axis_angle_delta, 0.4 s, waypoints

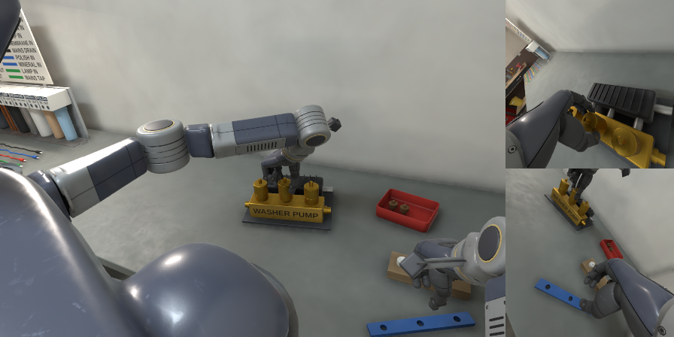R 447 -341 95, 0 0 -100, 84 54 0, 28, tips 15 26 125, 24 68 126, 7 69 126, -10 41 66, -22 39 59. L 618 25 108, 0 0 -100, -35 -94 0, 34, tips 15 -23 124, 24 -72 125, 6 -71 125, -10 -40 66, -21 -39 59. Base. Camera -1 -334 594, 69 51 -51, 54 -84 -11

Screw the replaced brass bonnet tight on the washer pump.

right position: 0.0 0.1 0.0; thumb: 0.0 0.0 0.0; index: 0.0 0.0 0.0; middle: 0.0 0.0 0.0; ring: 0.0 0.0 0.0; little: 0.0 0.0 0.0
left position: -0.1 0.1 -0.1; rotation: -0.01 0.01 -1.00 34.2; gripper: 1.5; thumb: 0.3 -3.3 -1.2; index: -0.2 1.5 -0.4; middle: -0.1 1.5 -0.6; ring: 0.0 0.0 -0.3; little: 0.1 0.0 -0.3
base: 0.0 0.0 0.0
